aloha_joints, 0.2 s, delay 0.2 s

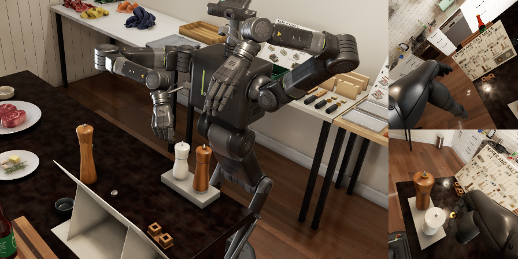R joints 94 36 -89 130 70 -59 63, 320 19 199, -17 19 -97, 74 67 0, 5, tips 18 32 106, 18 60 108, 6 44 67, -10 41 60, -21 40 54. L joints -4 136 36 100 121 -72 35, 398 279 491, 0 0 -100, -100 0 0, 96, tips 15 12 123, 21 -106 124, 4 -106 125, -13 -107 122, -28 -104 102. Torso joints 381. Base. Camera 1270 932 1056, -65 -56 -52, -68 73 7
[-0.070, 2.367, 0.636, 1.748, 2.113, -1.258, 0.606, 1.00, 0.015, 0.012, 0.123, 0.021, -0.106, 0.124, 0.004, -0.106, 0.125, -0.013, -0.107, 0.122, -0.028, -0.104, 0.102, 1.633, 0.637, -1.547, 2.276, 1.224, -1.025, 1.107, 0.05, 0.018, 0.032, 0.106, 0.018, 0.060, 0.108, 0.006, 0.044, 0.067, -0.010, 0.041, 0.060, -0.021, 0.040, 0.054, 0.381, 0.000, 0.000, 0.000]

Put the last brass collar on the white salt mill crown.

[-0.070, 2.367, 0.636, 1.748, 2.113, -1.258, 0.606, 1.00, 0.015, 0.012, 0.123, 0.021, -0.106, 0.124, 0.004, -0.106, 0.125, -0.013, -0.107, 0.122, -0.028, -0.104, 0.102, 1.631, 0.621, -1.538, 2.287, 1.255, -1.008, 1.059, 0.02, 0.018, 0.033, 0.105, 0.019, 0.057, 0.107, 0.006, 0.044, 0.067, -0.010, 0.041, 0.060, -0.021, 0.040, 0.054, 0.381, 0.000, 0.000, 0.000]
